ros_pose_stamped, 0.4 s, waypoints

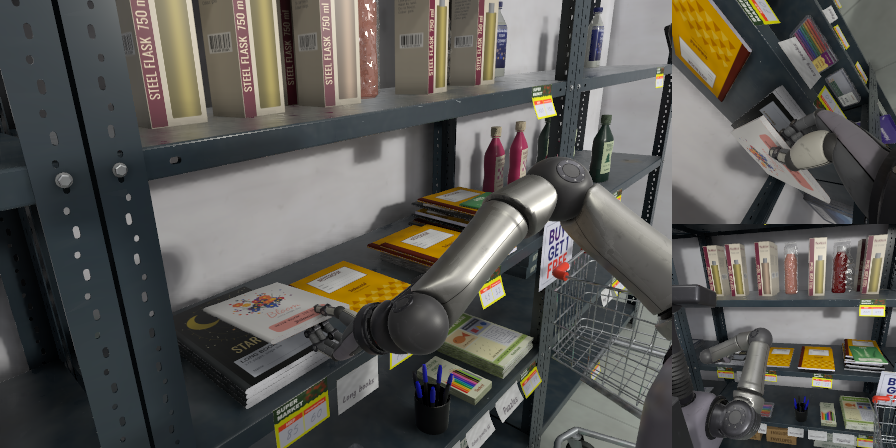R 532 93 105, 98 -1 18, 18 0 -98, 3, tips 14 34 104, 17 50 105, 4 50 104, -10 49 102. Base. Camera 57 502 459, 68 -65 -32, -70 -71 -5
pose: {position: {x: 0.5316, y: 0.0933, z: 0.1045}, orientation: {x: -0.451, y: 0.453, z: -0.546, w: 0.542}}
gripper: {position: 0.0033}
thumb: {thumb_x: 0.0136, thumb_y: 0.0343, thumb_z: 0.1036}
index: {index_x: 0.0172, index_y: 0.0503, index_z: 0.1048}
middle: {middle_x: 0.0039, middle_y: 0.0501, middle_z: 0.1043}
ring: {ring_x: -0.0104, ring_y: 0.0488, ring_z: 0.1018}
base: {forward: 0.0000, left: 0.0000, turn_left: 0.000}

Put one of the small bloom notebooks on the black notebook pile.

pose: {position: {x: 0.5318, y: 0.1026, z: 0.0729}, orientation: {x: -0.499, y: 0.499, z: -0.500, w: 0.502}}
gripper: {position: 0.0000}
thumb: {thumb_x: 0.0149, thumb_y: 0.0526, thumb_z: 0.0944}
index: {index_x: 0.0173, index_y: 0.0407, index_z: 0.1006}
middle: {middle_x: 0.0032, middle_y: 0.0465, middle_z: 0.1029}
ring: {ring_x: -0.0107, ring_y: 0.0463, ring_z: 0.1013}
base: {forward: 0.0001, left: -0.0002, turn_left: 0.000}
